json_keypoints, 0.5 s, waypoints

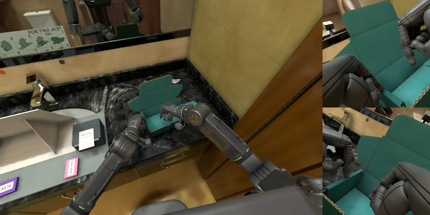R 497 -82 93, 12 41 -91, 84 44 31, 0, tips 18 37 71, 14 40 105, 5 36 63, -9 34 56, -18 32 50. L 493 0 78, 42 -37 -83, -88 5 -47, 0, tips 18 -37 68, 14 -42 105, 5 -37 63, -8 -34 56, -19 -33 50. Base. Head -10 51. Camera 123 -13 639, 62 -11 -78, -17 -98 0
{"right": {"points": [483.0, -130.4, 201.7, 488.8, -86.0, 89.9, 505.7, -77.2, 96.1], "thumb": [17.7, 37.0, 70.9], "index": [14.4, 40.4, 104.5], "middle": [5.2, 36.2, 62.7], "ring": [-8.6, 34.1, 56.0], "little": [-18.5, 32.3, 50.4]}, "left": {"points": [442.7, 44.9, 177.9, 484.0, 0.6, 73.8, 501.6, -0.5, 83.2], "thumb": [17.7, -36.7, 67.7], "index": [14.1, -42.0, 105.2], "middle": [5.2, -36.9, 62.9], "ring": [-8.1, -33.7, 55.5], "little": [-18.9, -32.8, 50.2]}, "base": [0.0, 0.0, 0.000], "head": [-0.175, 0.891]}

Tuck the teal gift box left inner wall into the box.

{"right": {"points": [492.1, -108.0, 200.4, 506.8, -58.9, 91.4, 522.8, -50.0, 99.4], "thumb": [17.2, 36.9, 67.4], "index": [14.7, 40.2, 105.2], "ring": [-8.7, 34.1, 55.9]}, "left": {"points": [444.6, 43.1, 161.6, 482.9, -0.1, 55.9, 500.8, -1.2, 64.8], "thumb": [18.1, -37.4, 67.5], "index": [21.1, -17.7, 91.1], "middle": [5.0, -36.4, 63.0], "ring": [-7.9, -33.6, 55.6], "little": [-18.7, -32.8, 50.9]}, "base": [0.1, -0.1, 0.000]}
